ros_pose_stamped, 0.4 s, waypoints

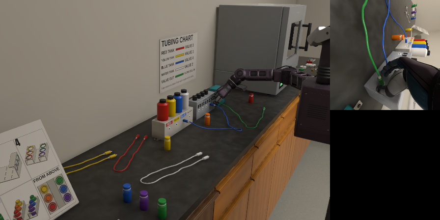R 627 -301 60, 64 -13 -76, 0 99 -17, 29, tips 13 19 104, 22 60 105, 8 60 105, -8 35 49, -18 34 45. Base. Camera -99 1317 653, 52 -78 -35, -83 -56 1
pose: {position: {x: 0.6271, y: -0.3011, z: 0.0598}, orientation: {x: -0.030, y: 0.937, z: -0.081, w: 0.340}}
gripper: {position: 0.0290}
thumb: {thumb_x: 0.0129, thumb_y: 0.0187, thumb_z: 0.1043}
index: {index_x: 0.0216, index_y: 0.0603, index_z: 0.1052}
middle: {middle_x: 0.0077, middle_y: 0.0605, middle_z: 0.1047}
ring: {ring_x: -0.0083, ring_y: 0.0353, ring_z: 0.0491}
little: {little_x: -0.0182, little_y: 0.0344, little_z: 0.0446}
base: {forward: 0.0000, left: 0.0000, turn_left: 0.000}

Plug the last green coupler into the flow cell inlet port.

pose: {position: {x: 0.6159, y: -0.3014, z: 0.0904}, orientation: {x: -0.030, y: 0.937, z: -0.081, w: 0.340}}
gripper: {position: 0.0300}
thumb: {thumb_x: 0.0124, thumb_y: 0.0180, thumb_z: 0.1041}
index: {index_x: 0.0199, index_y: 0.0604, index_z: 0.1055}
middle: {middle_x: 0.0057, middle_y: 0.0605, middle_z: 0.1047}
ring: {ring_x: -0.0082, ring_y: 0.0341, ring_z: 0.0550}
little: {little_x: -0.0182, little_y: 0.0335, little_z: 0.0490}
base: {forward: 0.0002, left: 0.0000, turn_left: 0.001}
